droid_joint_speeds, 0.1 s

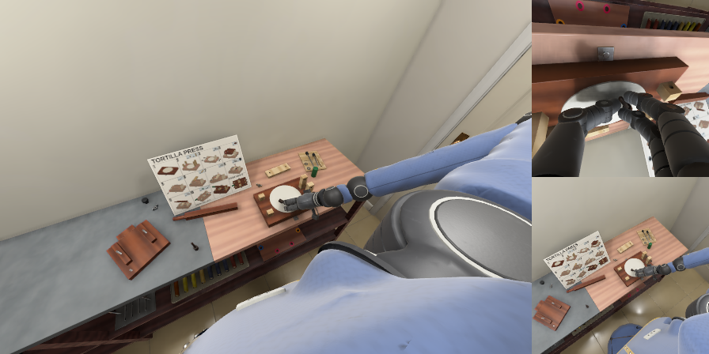R joints 84 90 -137 135 1 -30 11, 479 -388 943, 58 27 -77, 0 94 34, 0, tips 0 -10 176, 15 14 178, -15 7 176. Torso joints 889. Base. Head -30 49. Camera 120 -49 1701, 57 -32 -75, -50 -87 0

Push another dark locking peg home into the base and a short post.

[0.00, 0.00, 0.00, 0.00, 0.00, 0.00, 0.00, 0.92, 0.000, -0.029, -0.003, 0.000, 0.017, 0.000, 0.000, 0.031, 0.005, 0.000, 0.000, 0.000, 0.00, 0.00, 0.00]
